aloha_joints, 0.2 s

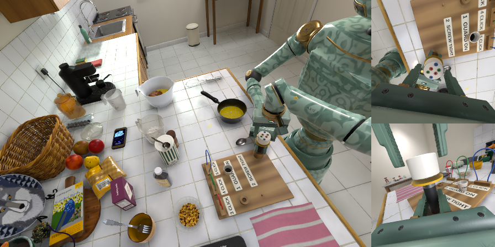R joints 50 20 -82 102 -37 -27 -83, 466 127 75, 56 83 0, 83 -56 0, 23. L joints 112 31 -99 103 135 -104 -12, 457 113 163, 1 0 -100, 90 -43 0, 58. Torso joints 344. Base. Camera 761 453 736, -3 -66 -75, -96 22 -16
[1.952, 0.535, -1.723, 1.802, 2.356, -1.821, -0.203, 0.52, 0.880, 0.357, -1.432, 1.788, -0.647, -0.467, -1.450, 0.21, 0.344, 0.000, 0.000, 0.000]

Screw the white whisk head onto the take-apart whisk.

[2.033, 0.518, -1.824, 1.796, 2.372, -1.727, 0.213, 0.53, 0.879, 0.357, -1.431, 1.787, -0.650, -0.466, -1.449, 0.00, 0.344, 0.000, 0.000, 0.000]
